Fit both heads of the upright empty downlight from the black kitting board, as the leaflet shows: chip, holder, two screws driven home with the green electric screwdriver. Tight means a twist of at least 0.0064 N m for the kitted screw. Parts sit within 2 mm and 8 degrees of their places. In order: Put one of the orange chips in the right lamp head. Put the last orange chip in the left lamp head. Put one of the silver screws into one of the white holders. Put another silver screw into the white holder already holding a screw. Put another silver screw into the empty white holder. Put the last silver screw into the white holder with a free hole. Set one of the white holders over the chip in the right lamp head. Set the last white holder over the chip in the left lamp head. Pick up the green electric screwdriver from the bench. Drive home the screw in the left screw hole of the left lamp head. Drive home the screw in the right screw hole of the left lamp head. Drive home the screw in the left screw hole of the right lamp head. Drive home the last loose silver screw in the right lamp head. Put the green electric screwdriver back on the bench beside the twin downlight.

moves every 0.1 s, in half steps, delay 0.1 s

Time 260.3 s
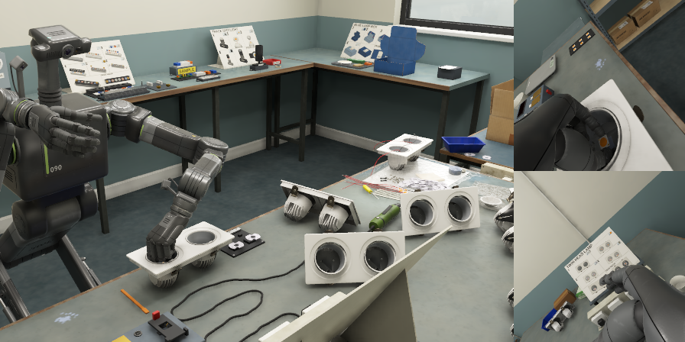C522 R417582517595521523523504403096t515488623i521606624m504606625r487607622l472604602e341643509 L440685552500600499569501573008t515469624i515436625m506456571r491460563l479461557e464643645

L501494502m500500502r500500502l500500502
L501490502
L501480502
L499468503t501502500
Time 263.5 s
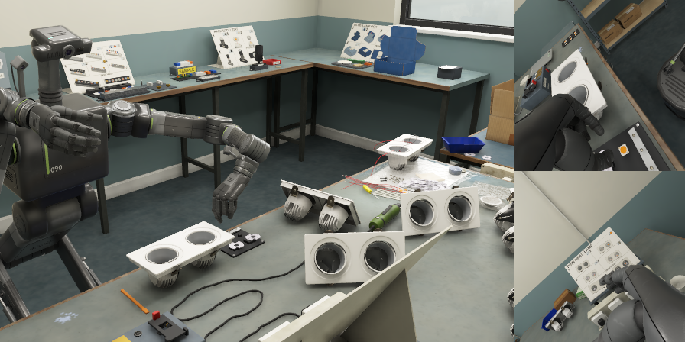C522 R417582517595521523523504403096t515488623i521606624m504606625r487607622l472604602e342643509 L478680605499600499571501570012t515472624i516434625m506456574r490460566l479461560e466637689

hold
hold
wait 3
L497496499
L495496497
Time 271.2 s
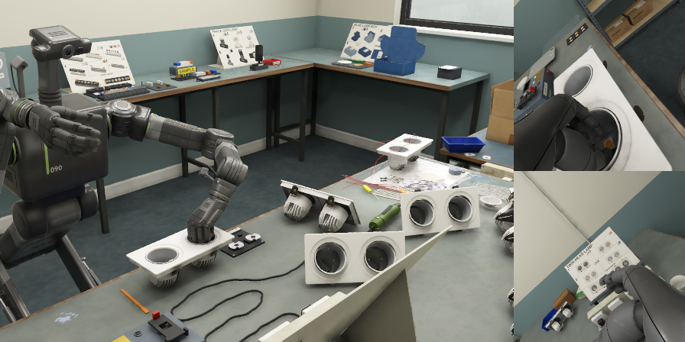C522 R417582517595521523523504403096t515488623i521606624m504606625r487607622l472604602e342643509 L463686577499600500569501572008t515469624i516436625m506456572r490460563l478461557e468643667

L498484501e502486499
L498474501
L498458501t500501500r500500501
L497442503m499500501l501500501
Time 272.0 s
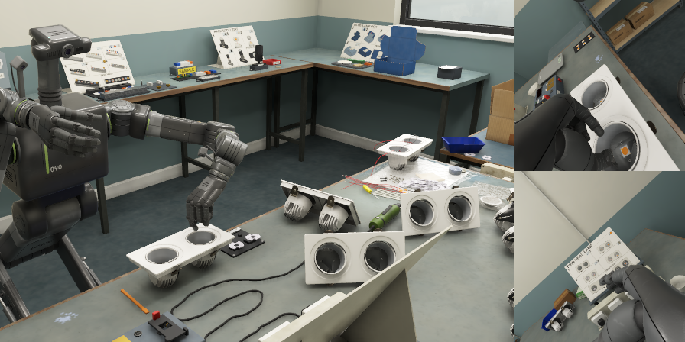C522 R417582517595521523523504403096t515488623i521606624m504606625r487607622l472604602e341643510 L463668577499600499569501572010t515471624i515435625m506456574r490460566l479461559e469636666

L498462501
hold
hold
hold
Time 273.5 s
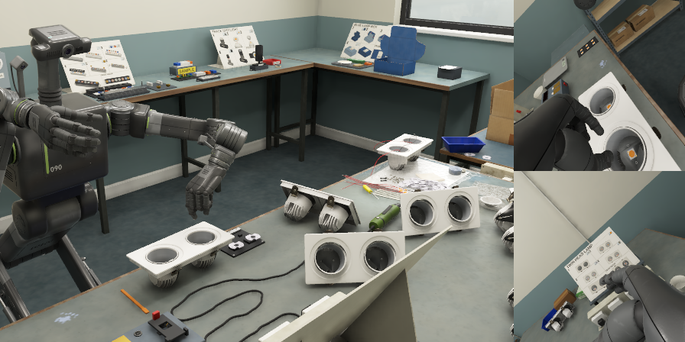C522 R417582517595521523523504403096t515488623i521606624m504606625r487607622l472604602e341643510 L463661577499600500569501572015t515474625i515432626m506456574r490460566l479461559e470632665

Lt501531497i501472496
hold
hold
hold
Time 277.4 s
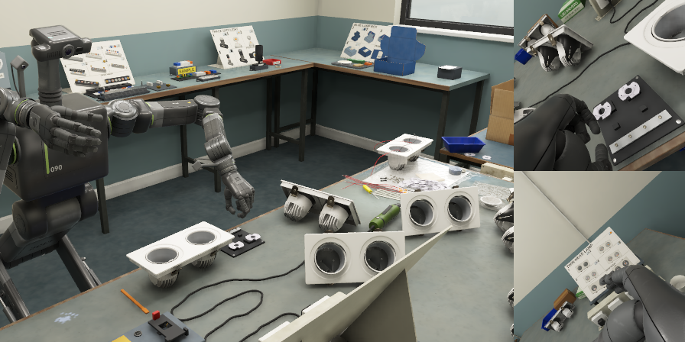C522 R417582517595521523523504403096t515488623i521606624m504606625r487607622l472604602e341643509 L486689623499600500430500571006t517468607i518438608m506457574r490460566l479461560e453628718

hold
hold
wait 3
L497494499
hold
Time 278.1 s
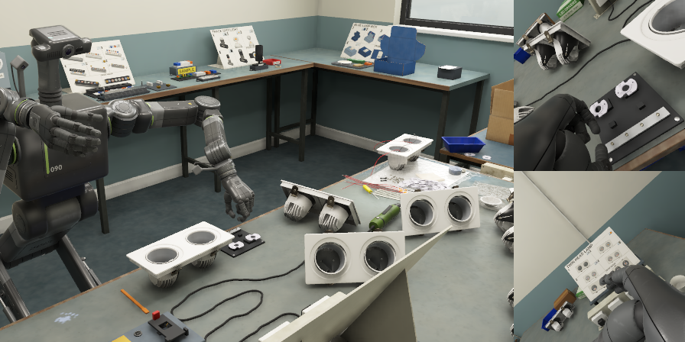C522 R417582517595521523523504403096t515488623i521606624m504606625r487607622l472604602e341643509 L486691623499600500430500571006t517468607i518438608m506457574r490460566l479461560e453629717

hold
hold
L502500487e510498486
L508504472502502499500e519508473
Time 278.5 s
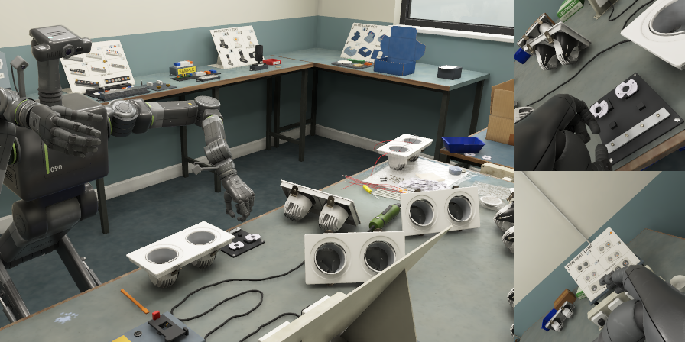C522 R417582517595521523523504403096t515488623i521606624m504606625r487607622l472604602e341643509 L486690623499600500430500571006t517468607i518438608m506457574r490460566l479461560e453629717

L515508453501504497500
L517512442500506500500
L517512436500506500500
L519512435500506500500
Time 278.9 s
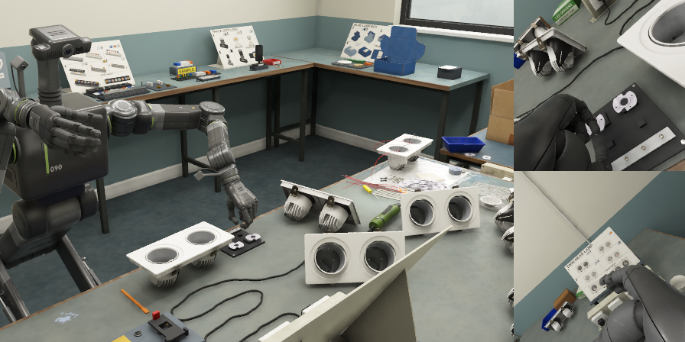C522 R417582517595521523523504403096t515488623i521606624m504606625r487607622l472604602e341643510 L489693612499600500433499574006t517468607i518438608m506457574r490460566l479461560e459633707

L517514440499506498500
L514516451
L505520471
L500524487
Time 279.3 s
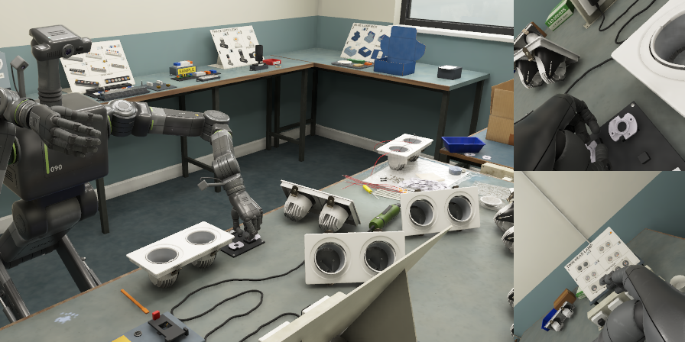C522 R417582517595521523523504403096t515488623i521606624m504606625r487607622l472604602e341643510 L492696603500600500435500576006t517468607i518438608m506457574r490460566l479461560e462637699

L497524499
L498518501
L498510501
L496502499
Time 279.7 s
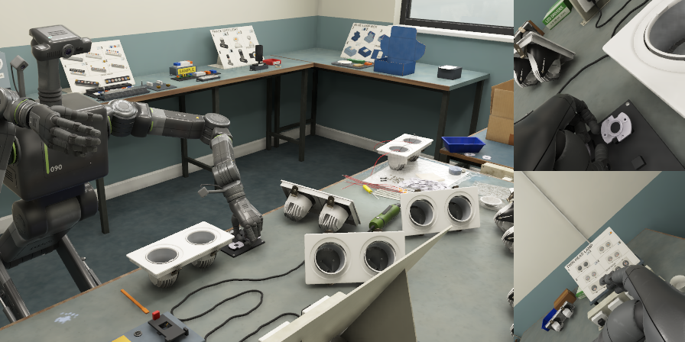C522 R417582517595521523523504403096t515488623i521606624m504606625r487607622l472604602e341643509 L492701602500600500435500576006t517468607i518438608m506457574r490460566l479461560e463639697

L494500500
L492498501
L492498501
hold
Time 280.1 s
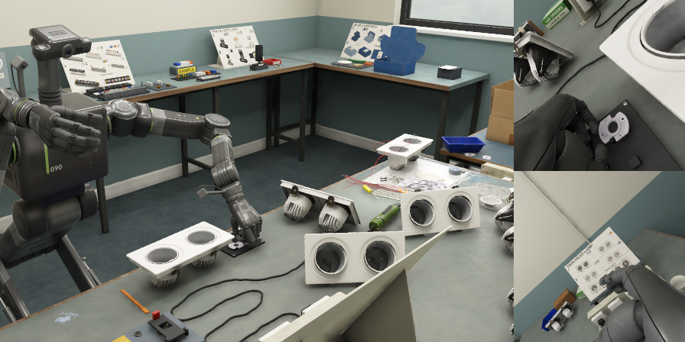C522 R417582517595521523523504403096t515488623i521606624m504606625r487607622l472604602e341643509 L491701602500600500435500576006t517468607i518438608m506457574r490460566l479461560e463640697

hold
hold
L496496499
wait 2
L498496501
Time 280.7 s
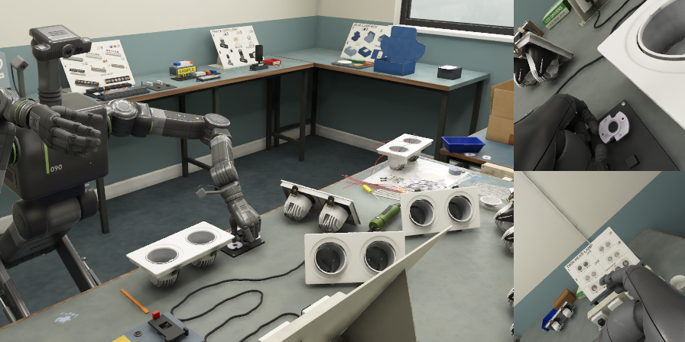C522 R417582517595521523523504403096t515488623i521606624m504606625r487607622l472604602e341643509 L491701602500600500435500576006t517468607i518438608m506457574r490460566l479461560e463640697

L501490502
L503482503
L507474508
L511472513500496500500
L520478529500492500500
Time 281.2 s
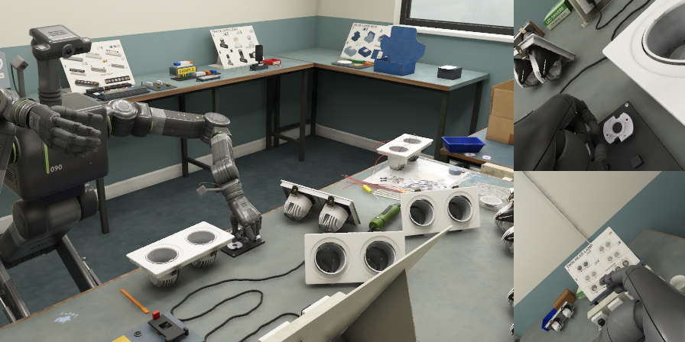C522 R417582517595521523523504403096t515488623i521606624m504606625r487607622l472604602e341643510 L492698603500600500434500575006t517468607i518438608m506457574r490460566l479461560e462638699

L528488543500488500500
L536496554500486500500
L535498552500484500500
L532502547500486500500
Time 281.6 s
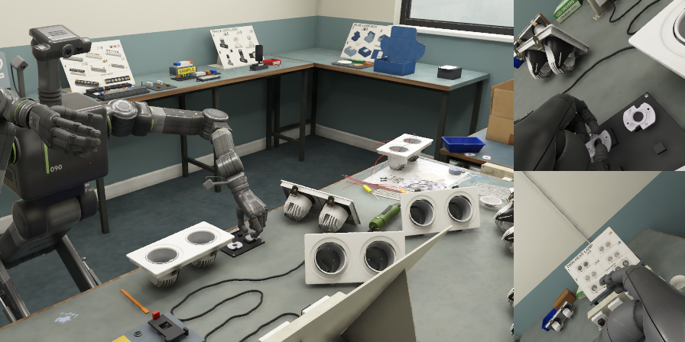C522 R417582517595521523523504403096t515488623i521606624m504606625r487607622l472604602e341643510 L498696611500600500428500570006t517468607i518438608m506457574r490460566l479461560e460635705

L525506540500488500500
L514514525e497492509
L506518511
L498516501
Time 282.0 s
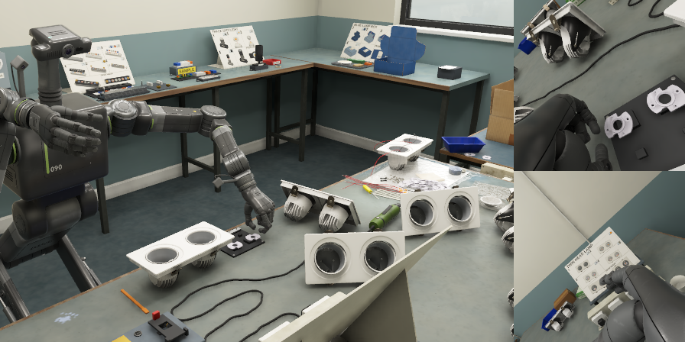C522 R417582517595521523523504403096t515488623i521606624m504606625r487607622l472604602e341643510 L502698618500600500424500565006t517468607i518438608m506457574r490460566l479461560e459634707

L496512499
L495506497
L494502495
L492498494
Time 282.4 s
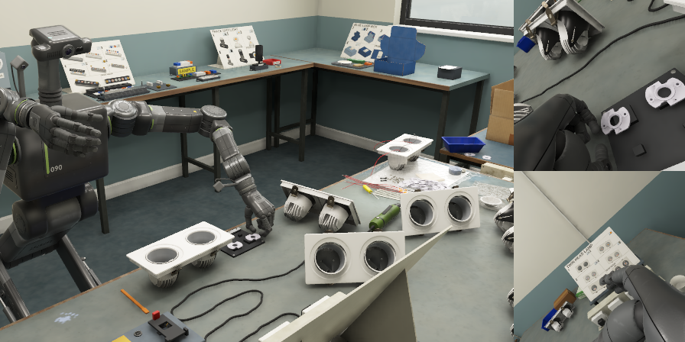C522 R417582517595521523523504403096t515488623i521606624m504606625r487607622l472604602e341643509 L502701618500600500424500565006t517468607i518438608m506457574r490460566l479461560e459635707

L492496494
L492496494
L490498495
L489498493
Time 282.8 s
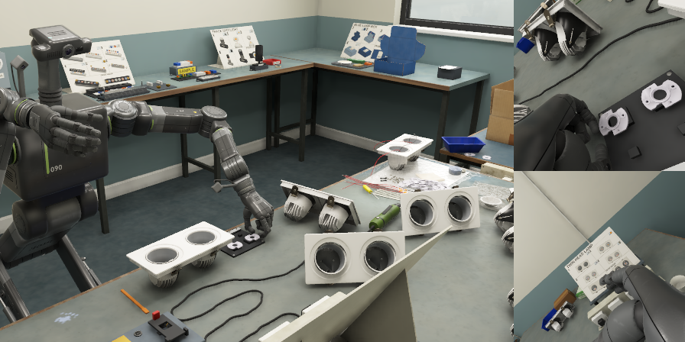C522 R417582517595521523523504403096t515488623i521606624m504606625r487607622l472604602e341643509 L501701616500600500424500565006t517468607i518438608m506457574r490460566l479461560e460635706

L489498493
L492496494
hold
hold
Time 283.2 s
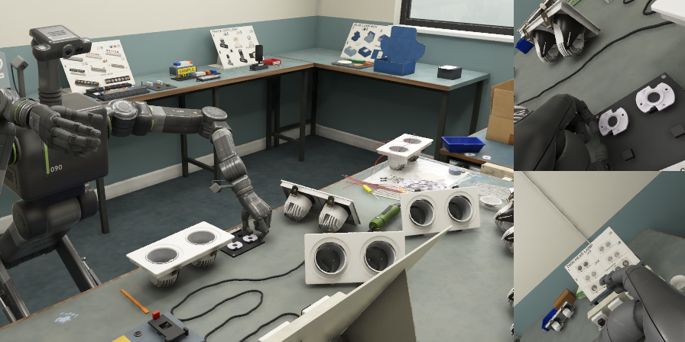C522 R417582517595521523523504403096t515488623i521606624m504606625r487607622l472604602e341643509 L500701615500600500424500565006t517468607i518438608m506457574r490460566l479461560e460636706

L497498499
hold
hold
hold
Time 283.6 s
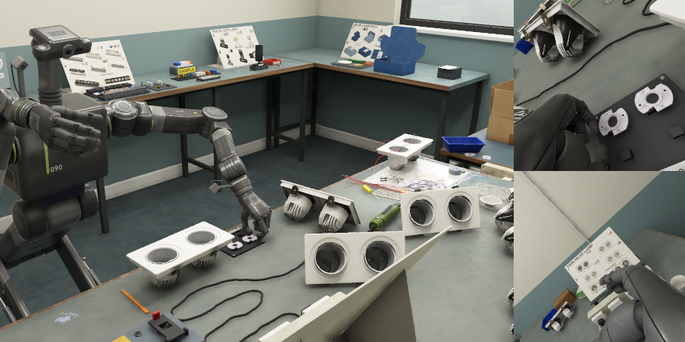C522 R417582517595521523523504403096t515488623i521606624m504606625r487607622l472604602e341643509 L500701615500600500424500565006t517468607i518438608m506457574r490460566l479461560e460636705

L498494501
L501490502
L501480504
L499470504
L488462508500502500500
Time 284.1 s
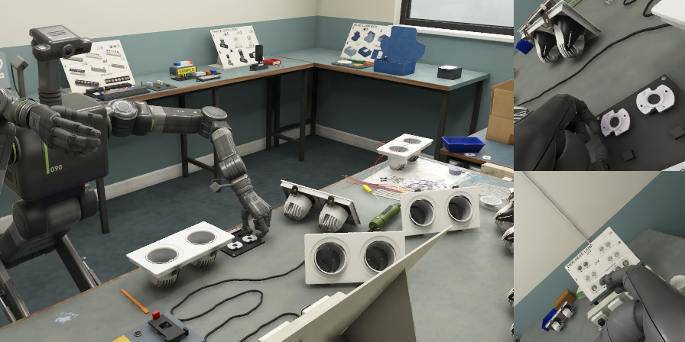C522 R417582517595521523523504403096t515488623i521606624m504606625r487607622l472604602e341643509 L500700615500600500424500565006t517468607i518438608m506457574r490460566l479461560e460635706

L475460514500504500500
L455462523500508500500
L442466529500510500500
L438476530500510500500
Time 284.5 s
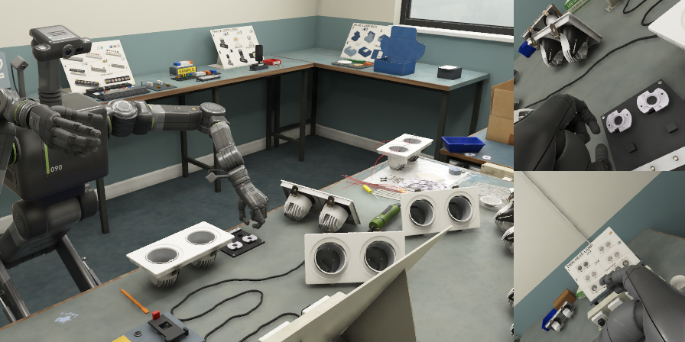C522 R417582517595521523523504403096t515488623i521606624m504606625r487607622l472604602e341643509 L494692619500600500426500568006t517468607i518438608m506457574r490460566l479461560e456630713

L447484525500508500500
L467496515
L485504505
L494506502
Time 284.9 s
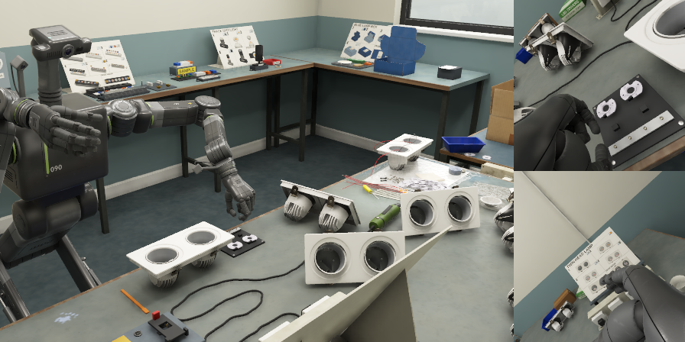C522 R417581517595521523523504403096t515488623i521606624m504606625r487607622l472604602e341643509 L486689623500600500429500571006t517468607i518438608m506457574r490460566l479461560e454628717

hold
hold
hold
L497514499
L497530499
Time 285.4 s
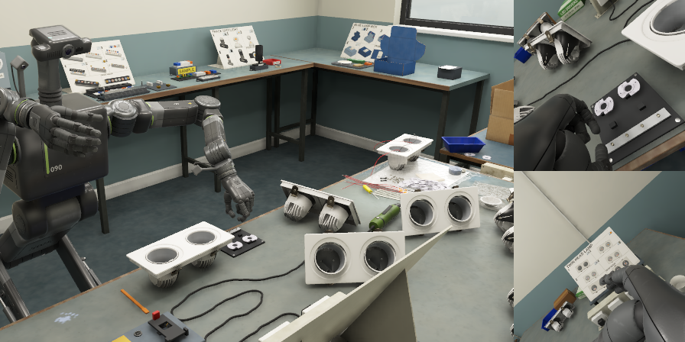C522 R417582517595521523523504403096t515488623i521606624m504606625r487607622l472604602e341643509 L486691623500600500429500571006t517468607i518438608m506457574r490460566l479461560e454628717

L497538499
L497532499
L497522499
L498514501
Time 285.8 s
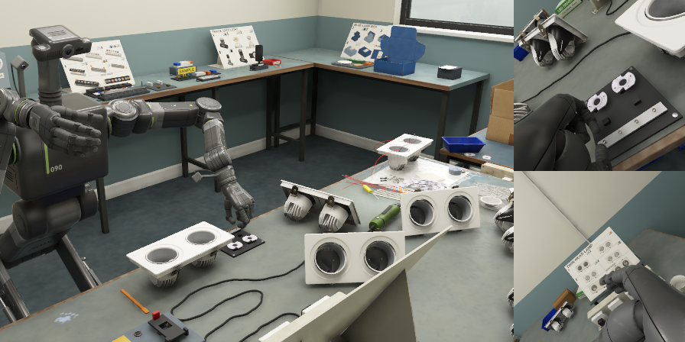C522 R417582517595521523523504403096t515488623i521606624m504606625r487607622l472604602e341643509 L486697623500600500429500571006t517468607i518438608m506457574r490460566l479461560e454630716

L498506501
hold
hold
hold
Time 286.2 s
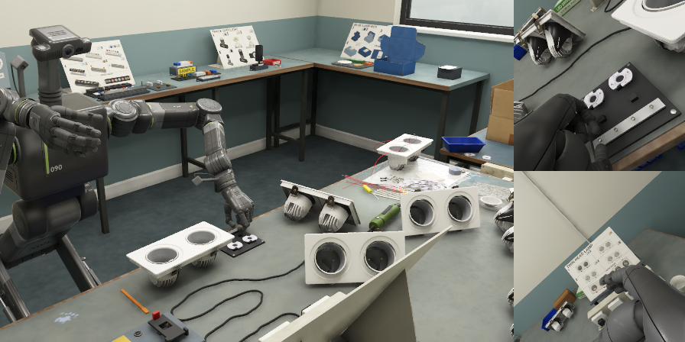C522 R417582517595521523523504403096t515488623i521606624m504606625r487607622l472604602e341643509 L485699623500600500429500571006t517468607i518438608m506457574r490460566l479461560e454631716

Lt500495500i500505500
hold
Li500505500
Li500505500
Lt500499500i501505500
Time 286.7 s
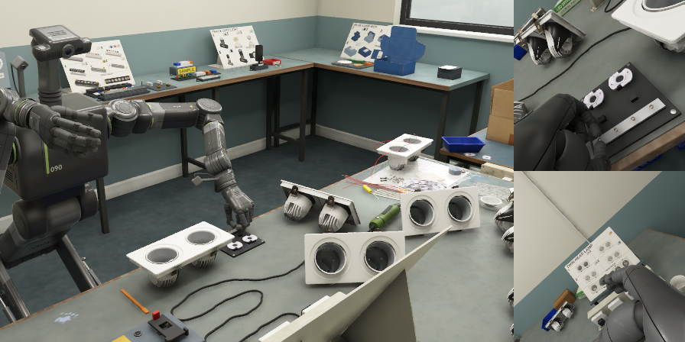C522 R417582517595521523523504403096t515488623i521606624m504606625r487607622l472604602e341643509 L485699623500600500429500571000t517464607i518443608m506457574r490460566l479461560e454631716

Lt500499500i501505500
Lt500498500
Lt500501500i500501500
Lt500498498i500502498m500500499r500500499l500500499
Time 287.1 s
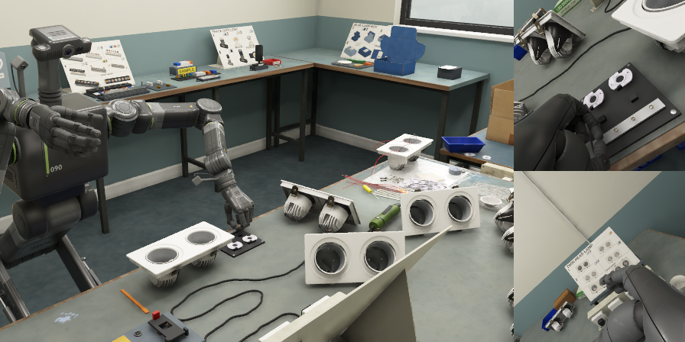C522 R417582517595521523523504403096t515488623i521606624m504606625r487607622l472604602e341643509 L485699623500600500429500571000t517463607i519448608m506457574r490460566l479461560e454631716

Lm500500497r500500497l500500497
Lt500497499i500502499
Lt501497499m500500497r500500497
L498496501m500500497r500499498l501499498
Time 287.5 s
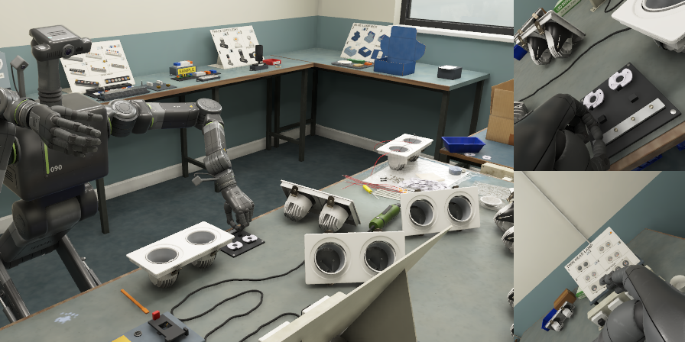C522 R417582517595521523523504403096t515488623i521606624m504606625r487607622l472604602e341643509 L485699623500600500429500571000t517463606i519448608m506457571r490460563l478461557e454631716

L498494501r500499498
L498488501
L497482499
L499474498
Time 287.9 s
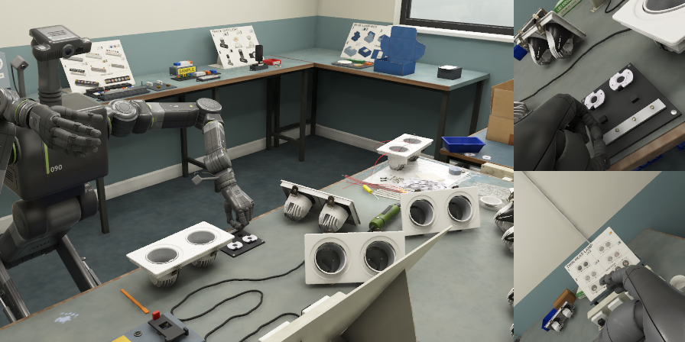C522 R417582517595521523523504403096t515488623i521606624m504606625r487607622l472604602e341643509 L486698623500600500429500571000t518462606i519448608m507457569r490459561l479460555e454630716

L503464495502502499500
L513462488505500503500
L526464475508500506500
L541472464510500512500e534508447
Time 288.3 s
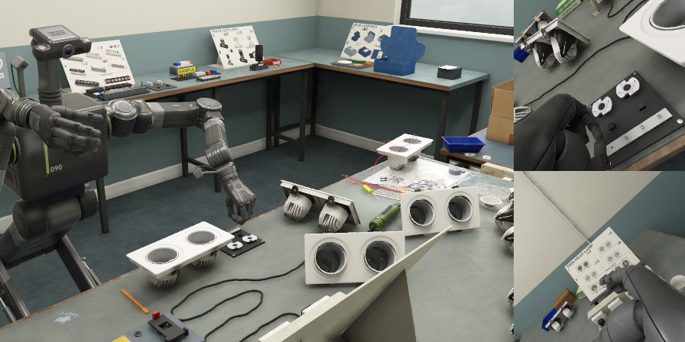C522 R417581517595521523523504403096t515488623i521606624m504606625r487607622l472604602e341643509 L487692621499600502430498571000t518462606i519448608m507457569r490459561l479460555e455630715

L551478455512500513500
L551484455512500513500
L542492459512500511500
L529498474508500506500
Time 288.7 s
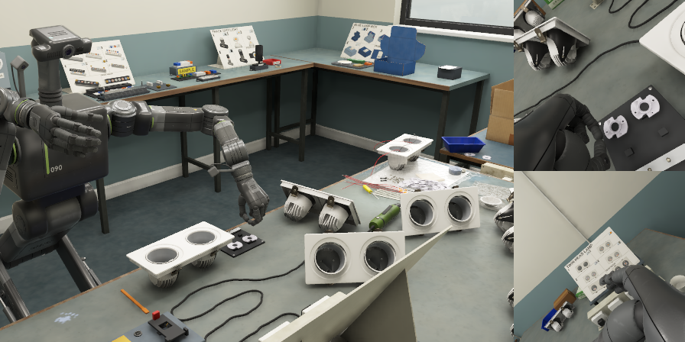C522 R417582517595521523522504403096t515488623i521606624m504606625r487607622l472604602e341643509 L497689613490599510430486570000t518462606i519448608m507457569r490459561l479460555e462632703

L515502487
L503504497
L498502501500500500500
hold
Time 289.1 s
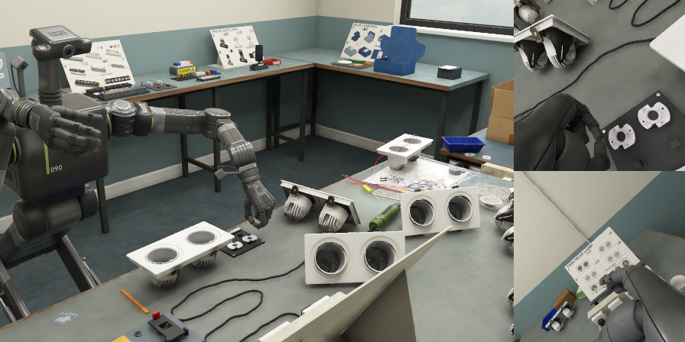C522 R417581517595521523523504403096t515488623i521606624m504606625r487607622l472604602e342643509 L500690611488598512431483570000t518462606i519448608m507457569r490459561l479460555e464634697

hold
hold
L497510499
L497522499
L496530499
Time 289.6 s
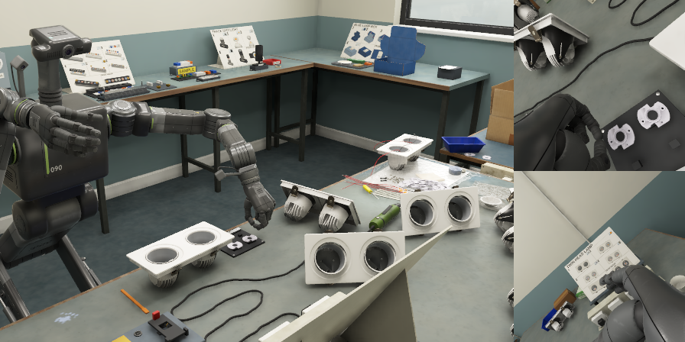C522 R417582517595521523523504403096t515488623i521606624m504606625r487607622l472604602e341643509 L500691611488598512431483570000t518462606i519448608m507457569r490459561l479460555e464634697

L498526501
L498520501
L498512501
hold
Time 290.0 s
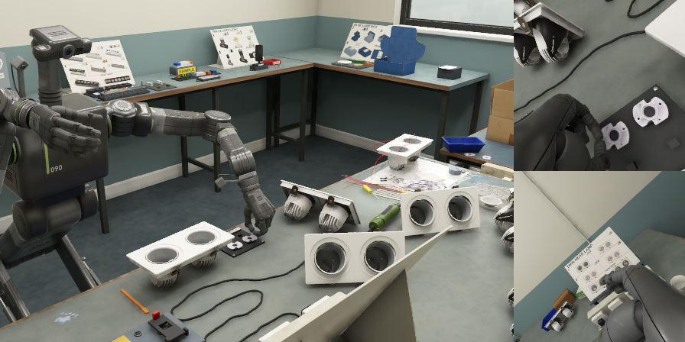C522 R417582517595521523523504403096t515488623i521606624m504606625r487607622l472604602e341643509 L499697611488598513431482570000t518462606i519448608m507457569r490459561l479460555e464636696

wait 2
L498498501
hold
L497504503
L498506501
Lt500498499i501503498
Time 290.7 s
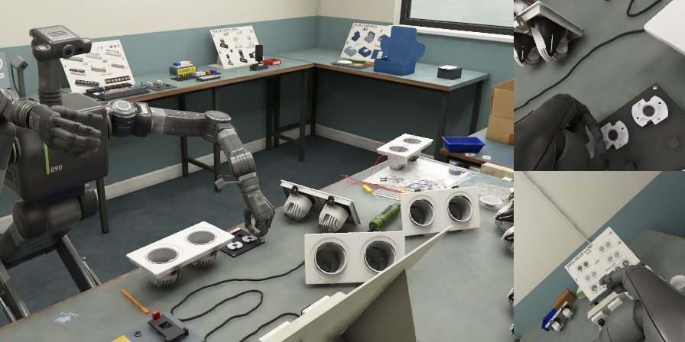C522 R417582517595521523523504403096t515488623i521606624m504606625r487607622l472604602e342643509 L499697611488598513431483570000t518462606i519448608m507457569r490459561l479460555e464636697

L498500501
hold
hold
hold
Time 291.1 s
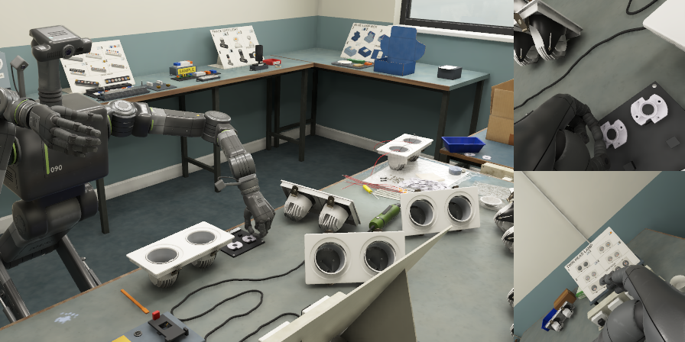C522 R417582517595521523523504403096t515488623i521606624m504606625r487607622l472604602e342643509 L499698611488598513431483570000t518463607i520448608m506457569r490459561l479460555e464636697

Lt500499499i500501499
Lt500499500i500500501
Lt500501500i500499501
Lt500502500i500498500
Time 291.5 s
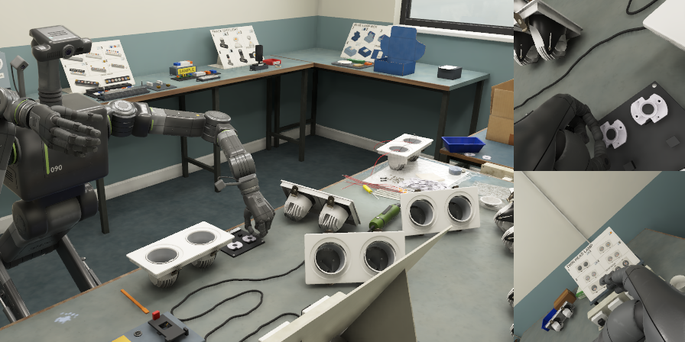C522 R417582517595521523523504403096t515488623i521606624m504606625r487607622l472604602e342643509 L499698611488598512431483570000t517463607i520449607m506457569r490459561l479460555e464636697

Lt500503500i500497500
Lt500507501i499491500m500500502r500500502l500501501
Lt500504500m500500504l500500502
Li499493500m500500504r500501503l500500502
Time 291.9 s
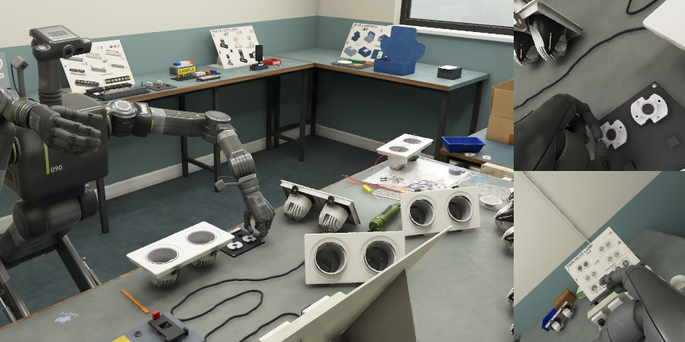C522 R417582517595521523523504403096t515488623i521606624m504606625r487607622l472604602e341643509 L499698611488598512431483570001t517466607i520445608m506457569r490459561l479460555e464636697

Lt500499499i499496500m500500503r500500502l500500502
Li498497500r500500502
L497496499m500500501r500500502
L497494499i499500500l500501501
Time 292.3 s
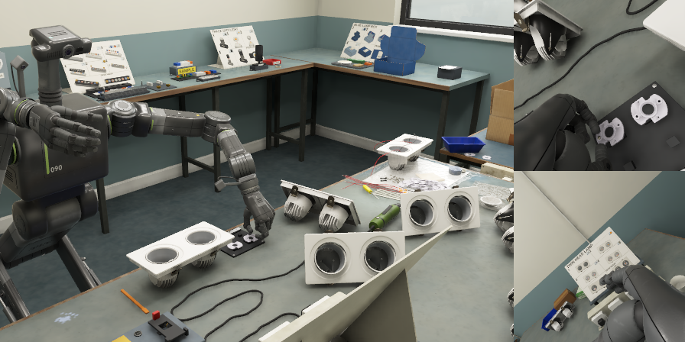C522 R417582517595521523523504403096t515488623i521606624m504606625r487607622l472604602e341643509 L499698611488598512431483570006t517468606i518437607m506457573r490459564l479460558e464636697

L497486499
L498474501i500501500
L492466502499500498500
L483462507497500497500i500501500
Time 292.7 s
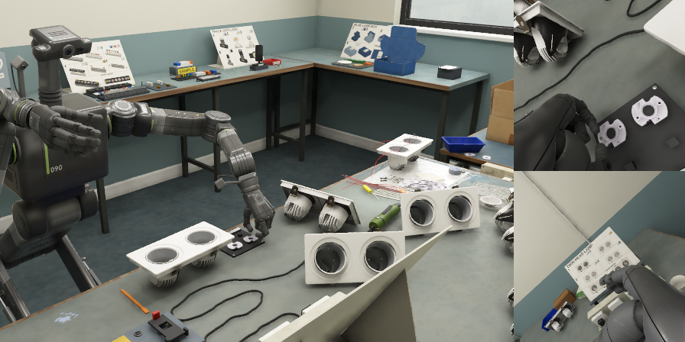C522 R417582517595521523523504403096t515488623i521606624m504606625r487607622l472604602e341643509 L499696611488598512431483570006t517468606i518437608m507457574r490460566l478461559e464636697

L466466513494500495500
L450474520491500492500
L436484524488500489500
L431488526488500487500
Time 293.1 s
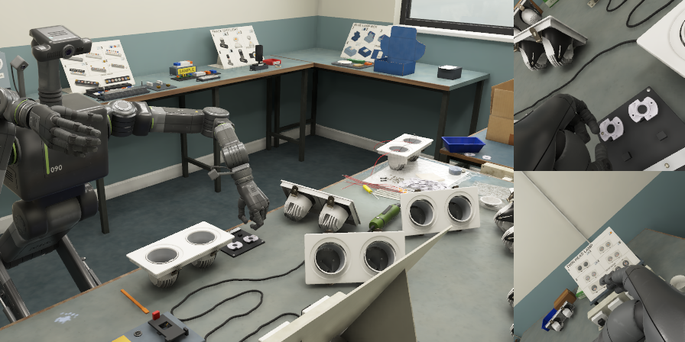C522 R417582517595521523523504403096t515488623i521606624m504606625r487607622l472604602e341643509 L493690613492599508430489571005t517468606i518438608m507457574r490460566l478461559e460633705

L435494525488500489500
L447500519491500492500
L466506513494500495500
L483508505
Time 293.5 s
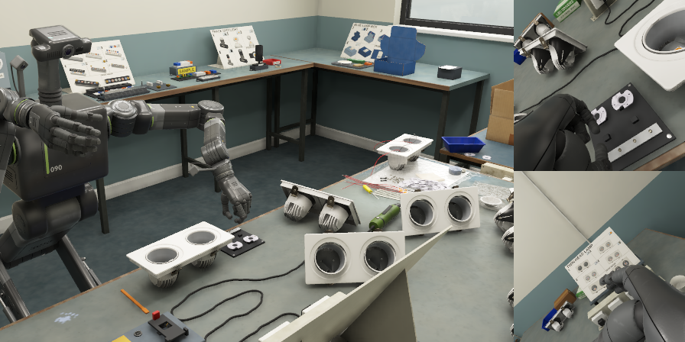C522 R417581517595521523523504403096t515488623i521606624m504606625r487607622l472604602e341643509 L482689617499600501430498571005t517468606i518438608m507457574r490460566l478461559e457631712

L494506502
L498502501500500500500
hold
hold
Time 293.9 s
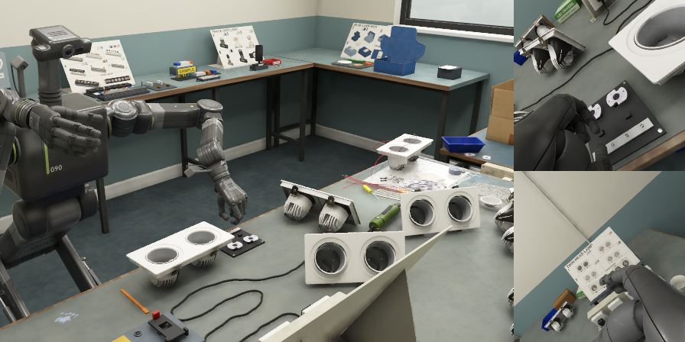C522 R417582517595521523523504403096t515488623i521606624m504606625r487607622l472604602e341643509 L481691618500600500430500571005t517468606i518438608m507457574r490460566l478461559e456631714

L496514499
L497530499
L497538499
L497532499
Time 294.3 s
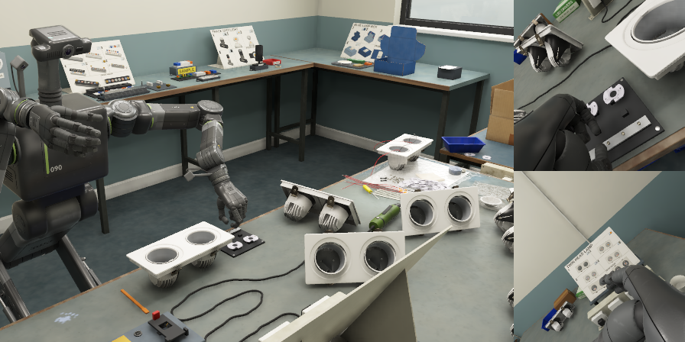C522 R417582517595521523523504403096t515488623i521606624m504606625r487607622l472604602e342643509 L481694618500600500430500571005t517468606i518438608m507457574r490460566l478461559e456632713

L498522501
L498514501
L498506501
hold
